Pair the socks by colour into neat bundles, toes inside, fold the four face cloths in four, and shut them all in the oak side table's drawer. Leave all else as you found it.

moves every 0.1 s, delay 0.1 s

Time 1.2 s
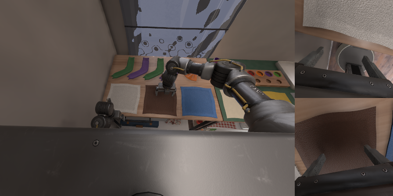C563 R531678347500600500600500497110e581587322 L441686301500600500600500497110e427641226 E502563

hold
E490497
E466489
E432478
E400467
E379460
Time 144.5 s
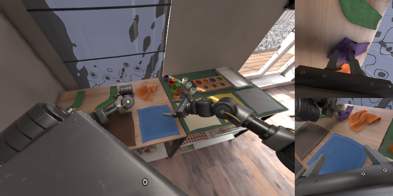C549 R530634348435562545557500582110e612582266 L458657396485582555483443580030e416627321 E534549

L501484498494499498500e495489513
L500484505491499497500
L498484512491499497500
L497485515490498497500
L497489517490498497500
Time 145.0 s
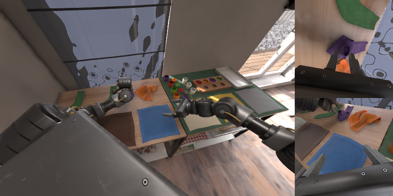C549 R530634348435562545557500582110e612582266 L458649398488588545479453586030e419623328 E534549

L496494517491499496500
L497498516492499497500
L496499515493499498500
L496500516494499498500
L496501516494499498500
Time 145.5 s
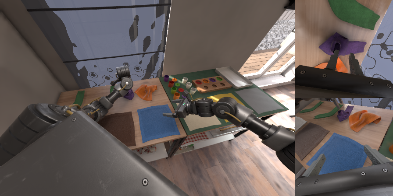C549 R530634348435562545557500582110e612582266 L456647406492595531475468591030e430621334 E534549

L497502516494499498500
L496503517494499499500
L496505518494499498500
L496505518494499498500
L496507518494500498500
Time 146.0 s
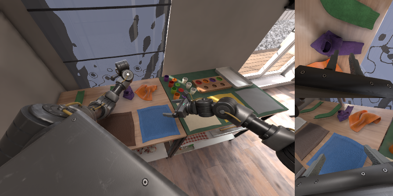C549 R530634348435562545557500582110e612582266 L454649415495598519472480594030e442617341 E534549

L495508519494500499500
L496509517495499499500
L497508514496499499500
L498507510497499499500
L498505507
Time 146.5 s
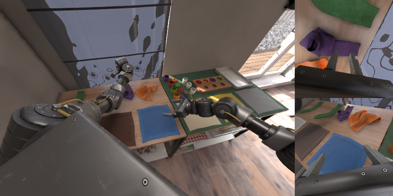C549 R530634348435562545557500582110e612582266 L452653424497600509471490595030e452609348 E534549

L499502504
L500500502500500500500
hold
hold
hold
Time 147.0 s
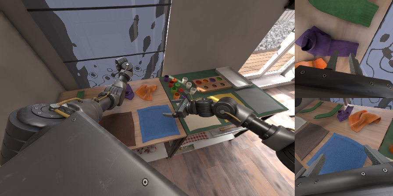C549 R530634348435562545557500582110e612582266 L452654425498600508471491595030e453607349 E534549

L499501501
L498503504499499500500
L497505507498498499500
L497507509497498499500
L497509510497498499500
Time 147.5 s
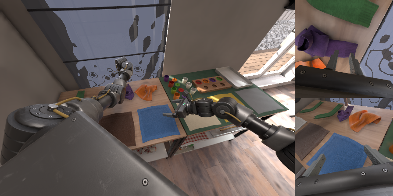C549 R530634348435562545557500582110e612582266 L451657428498600505469494595030e455603352 E534549

L496510510497497499500
L496511509497497499500
L498512507497497499500
L499512505
L499511503
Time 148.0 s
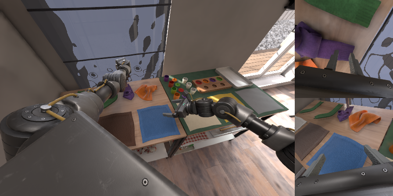C549 R530634348435562545557500582110e612582266 L450663432500600500465500594030e455589359 E534549

L500509502
L501506502
L500503501
hold
hold
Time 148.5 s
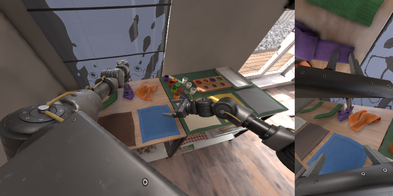C549 R530634348435562545557500582110e612582266 L450665433500600500465500594030e453587360 E534549

hold
hold
hold
L499500500
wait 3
Le499503499
L500501500
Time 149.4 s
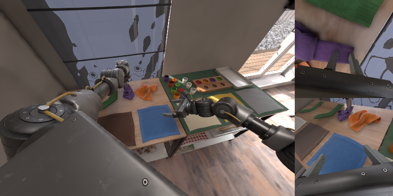C549 R530634348435562545557500582110e612582266 L450666433500600500465500594030e453587360 E534549

Le499504498
hold
hold
hold
hold
hold
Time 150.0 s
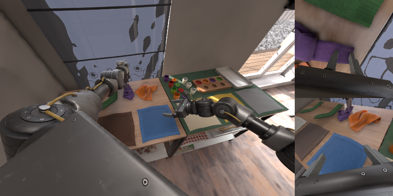C549 R530634348435562545557500582110e612582266 L449666433500600500465500594030e453589359 E534549

L500501499
hold
hold
L500500500
hold
hold
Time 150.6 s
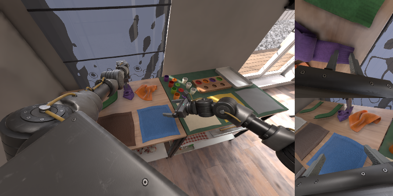C549 R530634348435562545557500582110e612582266 L449666433500600500465500594030e453589359 E534549

L500501500
hold
L500501500
hold
hold
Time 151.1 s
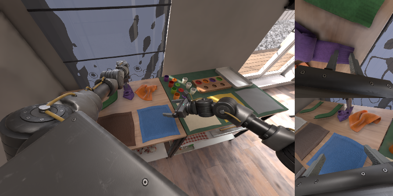C549 R530634348435562545557500582110e612582266 L449666433500600500465500594030e452588359 E534549

L500501500500500500495
hold
L500501500500500500493
L500501500500500500490
hold
L500501499499500500503
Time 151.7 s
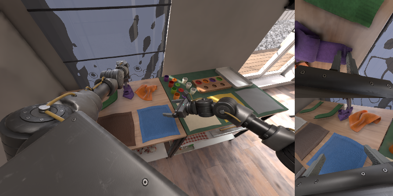C549 R530634348435562545557500582110e612582266 L449666433500600500465500594016e452588359 E534549

hold
hold
hold
L500501500500500500491
L500501500500500500491
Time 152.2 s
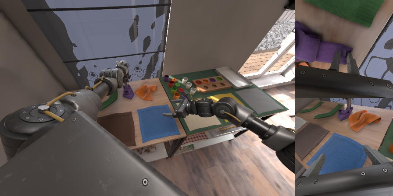C549 R530634348435562545557500582110e612582266 L449666433500600500465500594019e452587360 E534549

L500501499500500500491
L500501499500500500495
L500501499500500500495
hold
hold
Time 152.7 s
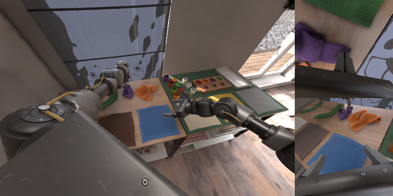C549 R530634348435562545557500582110e612582266 L449666433500600500465500594004e452588360 E534549

hold
L501501500500500500490
hold
hold
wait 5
L500499499501501500500
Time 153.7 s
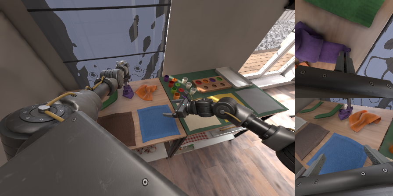C549 R530634348435562545557500582110e612582266 L450666433500600500464500593003e452587360 E534549

L500497499502501501500
L500494498503501501500
L501490497504501501500
L502487495505501501500
L503486494506501502500
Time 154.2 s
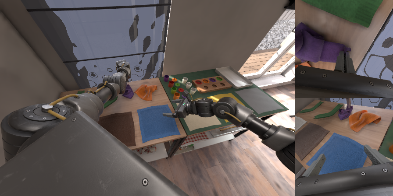C549 R530634348435562545557500582110e612582266 L450663432499600505466495594003e456598354 E534549

L503486493506501503500
L503487493506501502500
L502488493507502502500
L503489492507502502500
L504490491506501502500
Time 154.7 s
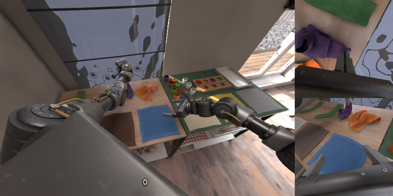C549 R530634348435562545557500582110e612582266 L451657428496598517469482593003e453611346 E534549

L504490490506501502500
L503490489506501502500
L503490488506501502500
L504491487506501502500
L505493487506501502500
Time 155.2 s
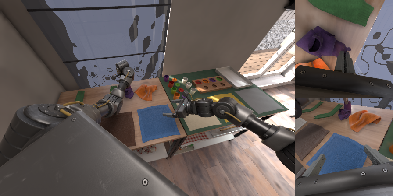C549 R530634348435562545557500582110e612582266 L453651423493596528471471591003e446619339 E534549

L505495487506501502500
L504496487506501502500
L504498487507501502500
L504500488508501503500
L504501487508501503500
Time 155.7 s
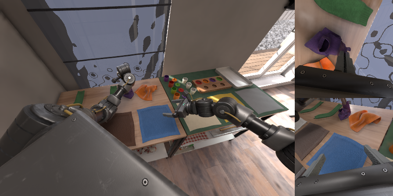C549 R530634348435562545557500582110e612582266 L455649416490591539474459588003e437624333 E534549

L504502487508502503500
L504503487509502503500
L504503487509501503500
L504504487507501502500
L504505488504501502500
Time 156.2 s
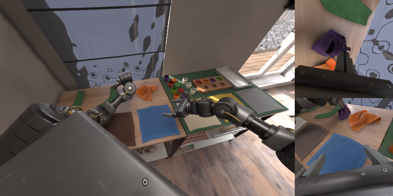C549 R530634348435562545557500582110e612582266 L457650410486584553479445581003e429628326 E534549

L504507488502500501500
L503508488
L504509489
L503508492e497505491
L502507494
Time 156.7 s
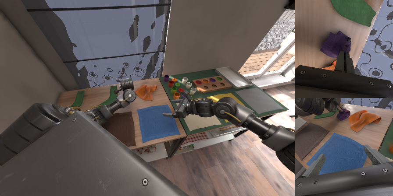C549 R531634348435562545557500582110e612582266 L459654404485582555479443579003e425628323 E534549

L501505496
L501502498
hold
hold
hold
hold
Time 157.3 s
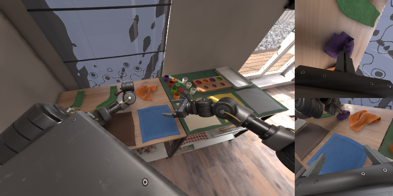C549 R530634348435562545557500582110e612582266 L460656402485582555479443579003e425629322 E534549

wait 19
L500501499
L501503498
L501506498
L502507497
L502508497
L502508497
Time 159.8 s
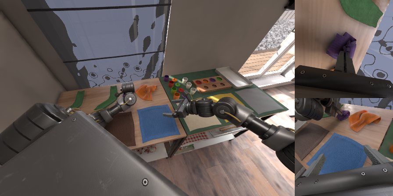C549 R530634348435562545557500582110e612582266 L460659401485582555479443579003e426631319 E534549

L502507498
L501505498
hold
hold
hold
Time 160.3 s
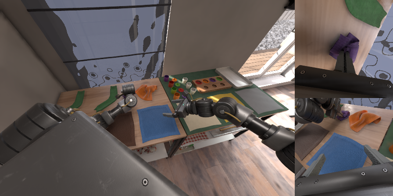C549 R530634348435562545557500582110e612582266 L461661400485582555479443579003e428633317 E534549

L501498499501500500510
L501496499501500500518
L501494497
L502494495
L503495491
L504496488
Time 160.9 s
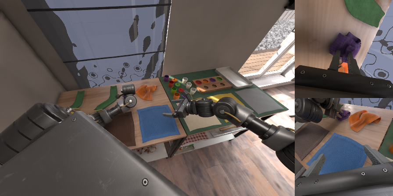C549 R530634348435562545557500582110e612582266 L461659399485581556479442579021e422629321 E534549

L504497486
L503499486e483490505
L502498489e487493503
L501496494499500500504
L500490498
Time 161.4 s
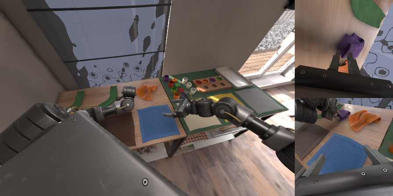C549 R530634348435562545557500582110e612582266 L463658393485582556479442579021e414623325 E534549

L500486499500500500506
L499484499
L499484500
L498486500499500499500
L498488500497500499500
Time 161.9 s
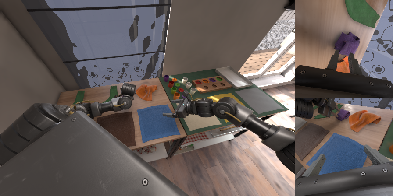C549 R531634348435562545557500582110e612582266 L463651392485582556479442579027e410618330 E534549

L497490502497500499500
L496490503497500499503
L494491505497500499500
L493491506
L492492507497500500500
